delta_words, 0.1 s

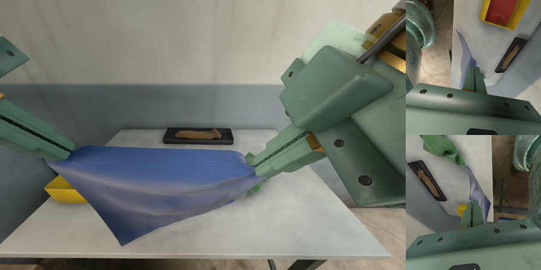R 76 113 118, -28 89 37, 0 38 -92, 2. L -175 98 129, 21 91 37, -1 -37 93, 2. Base. Head 0 32. Camera 1243, 0 52 85, 100 0 0

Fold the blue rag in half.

R away 18 tipaway 0 open 1 L left 1 down 6 away 18 tipnear 1 close 2 B500500500 E499500
